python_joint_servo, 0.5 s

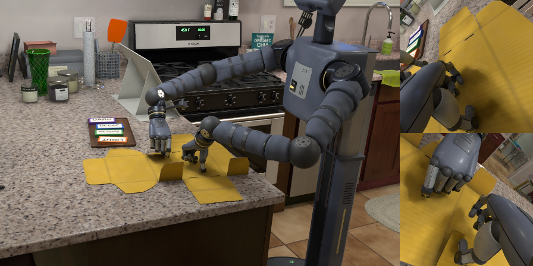R joints 70 21 -77 61 107 -60 -60, 610 -24 22, 0 10 -99, 6 99 10, 29, tips 16 16 107, 16 77 108, 6 43 74, -10 40 66, -21 39 59. L joints 56 34 -69 92 83 -60 -36, 510 49 -1, 1 -1 -100, -11 99 -1, 27, tips 16 -18 106, 16 -76 108, 6 -44 75, -10 -40 66, -22 -39 60. Torso joints 756. Base. Camera 1048 1561 735, -31 -88 -35, -95 32 6
right.servo_j([1.218, 0.366, -1.348, 1.060, 1.875, -1.040, -1.046])
right.gripper.move(0.029)
right.move_thumb(0.016, 0.016, 0.107)
right.move_index(0.016, 0.077, 0.108)
right.move_middle(0.006, 0.043, 0.074)
right.move_ring(-0.010, 0.040, 0.066)
right.move_little(-0.021, 0.039, 0.059)
left.servo_j([0.982, 0.590, -1.196, 1.613, 1.455, -1.046, -0.633])
left.gripper.move(0.027)
left.move_thumb(0.016, -0.018, 0.106)
left.move_index(0.016, -0.076, 0.108)
left.move_middle(0.006, -0.044, 0.075)
left.move_ring(-0.010, -0.040, 0.066)
left.move_little(-0.022, -0.039, 0.060)
torso.move(0.756)
base.move(0.000, 0.000, 0.000)

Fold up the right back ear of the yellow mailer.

right.servo_j([1.295, 0.470, -1.329, 1.147, 1.919, -1.118, -1.011])
right.move_thumb(0.016, 0.017, 0.107)
left.servo_j([0.967, 0.585, -1.204, 1.590, 1.452, -1.038, -0.649])
left.gripper.move(0.032)
left.move_thumb(0.018, -0.015, 0.106)
left.move_index(0.014, -0.081, 0.110)
left.move_little(-0.021, -0.039, 0.060)
